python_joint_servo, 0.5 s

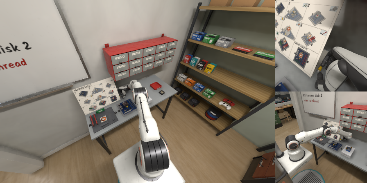R joints 23 81 43 -107 -59 130, 826 -117 -9, -8 41 -91, 96 26 3, 13, tips 24 42 154, 25 91 157, 9 62 106, -14 57 94, -30 56 85. Torso joints 578. Base. Camera 13 112 881, 61 -37 -70, -52 -85 0
arm.servo_j([0.394, 1.420, 0.746, -1.874, -1.029, 2.271])
arm.gripper.move(0.013)
arm.move_thumb(0.024, 0.042, 0.154)
arm.move_index(0.025, 0.091, 0.157)
arm.move_middle(0.009, 0.062, 0.106)
arm.move_ring(-0.014, 0.057, 0.094)
arm.move_little(-0.030, 0.056, 0.085)
torso.move(0.578)
base.move(0.000, 0.000, 0.000)

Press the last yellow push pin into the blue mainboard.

arm.servo_j([0.395, 1.420, 0.747, -1.873, -1.028, 2.268])
arm.gripper.move(0.005)
arm.move_thumb(0.024, 0.047, 0.155)
arm.move_index(0.025, 0.084, 0.157)
arm.move_middle(0.008, 0.062, 0.106)
arm.move_little(-0.030, 0.055, 0.085)
